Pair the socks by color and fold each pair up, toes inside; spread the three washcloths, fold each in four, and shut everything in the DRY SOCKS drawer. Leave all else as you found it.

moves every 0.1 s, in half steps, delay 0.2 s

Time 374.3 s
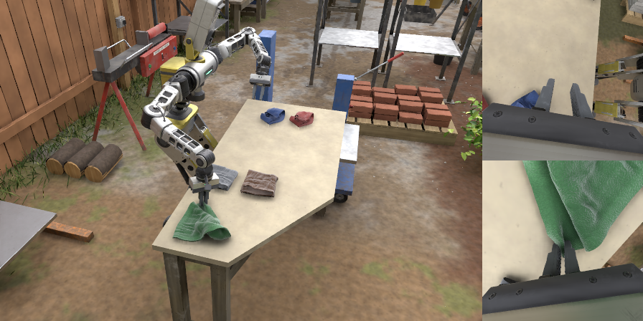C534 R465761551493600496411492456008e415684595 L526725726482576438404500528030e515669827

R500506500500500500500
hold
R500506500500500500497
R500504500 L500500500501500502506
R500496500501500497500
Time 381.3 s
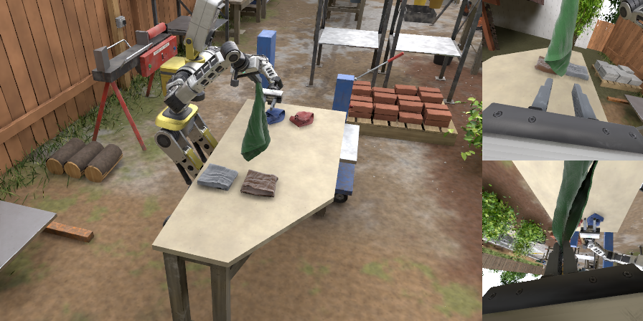C534 R521655619551571549415535539004e441665596 L535715678472521406404500529036e533701800

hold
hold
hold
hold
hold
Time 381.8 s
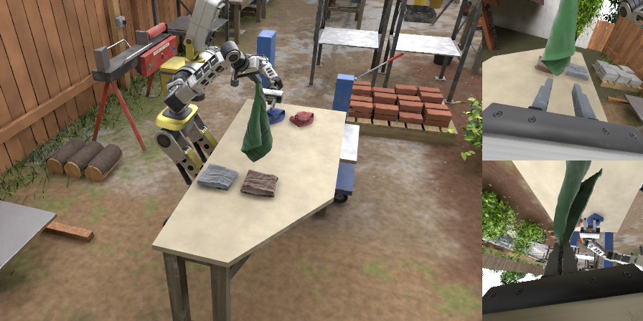C534 R521655619551571549415535539004e441665596 L535715678472521406404499529036e533701800

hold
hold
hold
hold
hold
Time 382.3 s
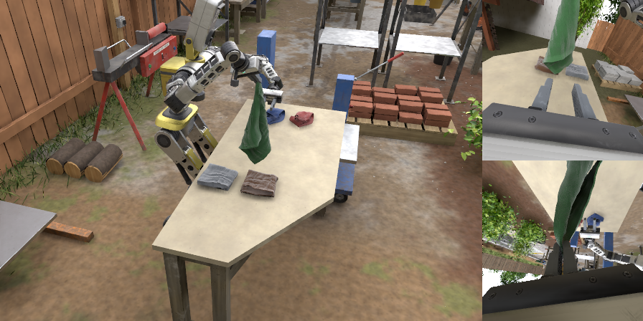C534 R521655619551571549415535539004e441665596 L535715678472521406404499529036e533701800

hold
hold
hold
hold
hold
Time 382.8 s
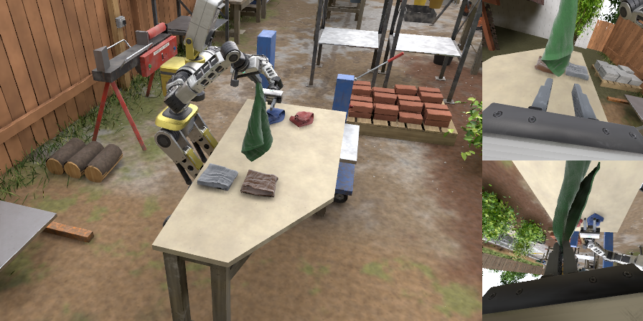C534 R521655619551571549415535539004e441665596 L535715678472521406404499529036e533701800

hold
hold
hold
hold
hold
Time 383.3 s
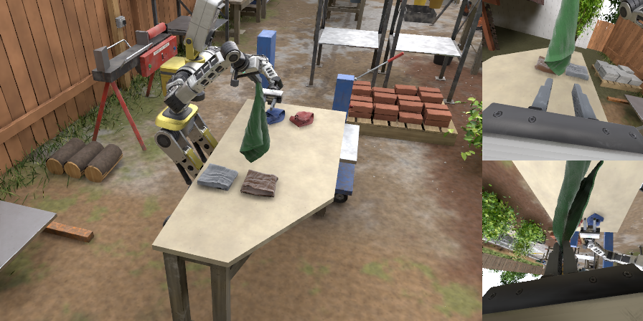C534 R521655619551571549415535539004e441665596 L535715678472521406404499529036e533701800

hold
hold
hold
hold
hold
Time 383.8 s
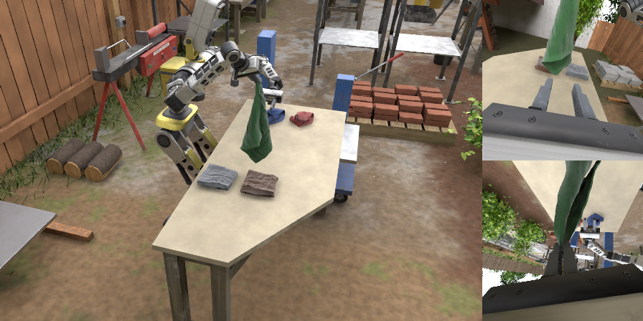C534 R521655619551571549415535539004e441665596 L535715678472521406404499529036e533701800

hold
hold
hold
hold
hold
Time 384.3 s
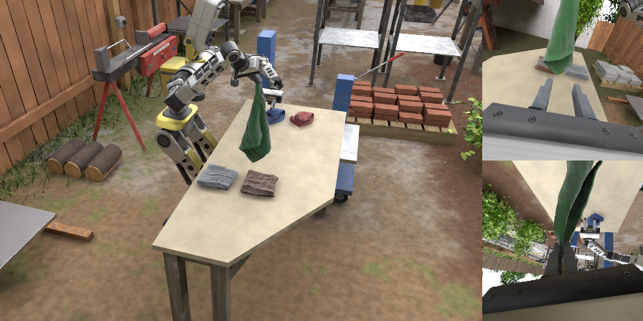C534 R521655619551571549415535539004e441665596 L535715678472521406404499529036e533701800

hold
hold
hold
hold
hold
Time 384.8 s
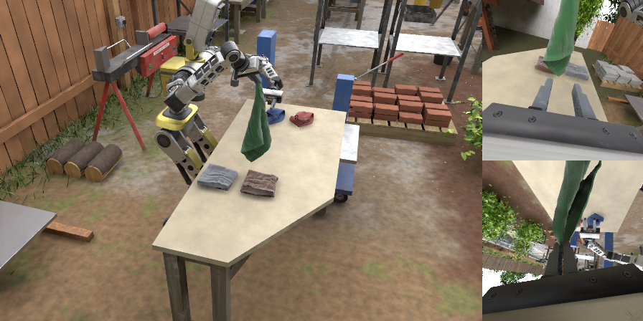C534 R521655619551571549415535539004e441665596 L535715678472521406404499529036e533701800

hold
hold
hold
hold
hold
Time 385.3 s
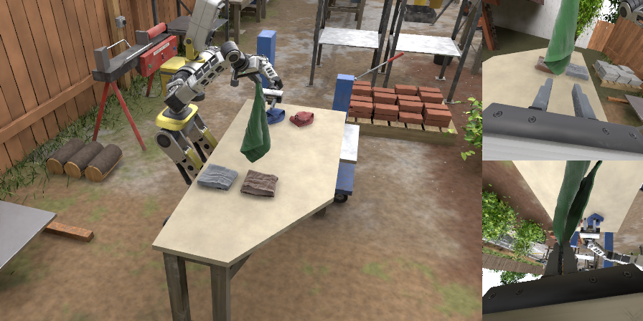C534 R521655619551571549415535539004e441665596 L535715678472521406404499529036e533701800

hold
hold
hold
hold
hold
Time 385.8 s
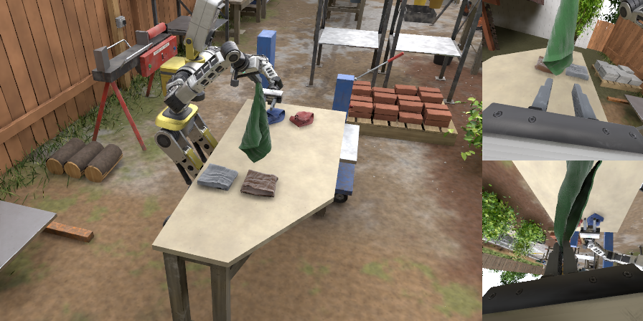C534 R521655619551571549415535539004e441665596 L535715678472521406404499529036e533701800

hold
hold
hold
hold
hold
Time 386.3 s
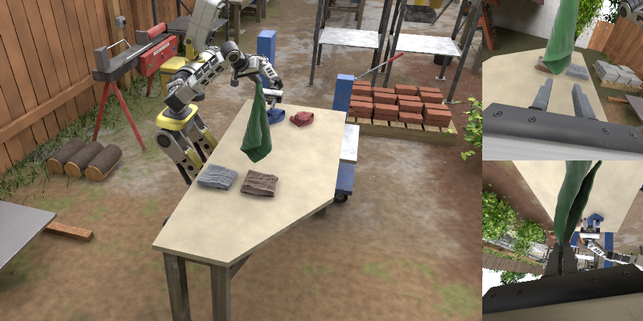C534 R521655619551571549415535539004e441665596 L535715678472521406404499529036e533701800

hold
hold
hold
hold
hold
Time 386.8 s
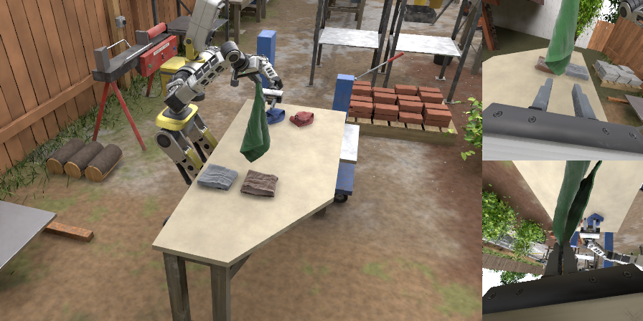C534 R521655619551571549415535539004e441665596 L535715678472521406404499529036e533701800

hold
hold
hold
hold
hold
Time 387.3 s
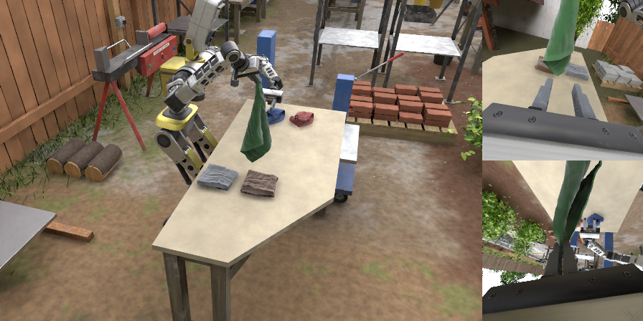C534 R521655619551571549415535539004e441665596 L535715678472521406404499529036e533701800

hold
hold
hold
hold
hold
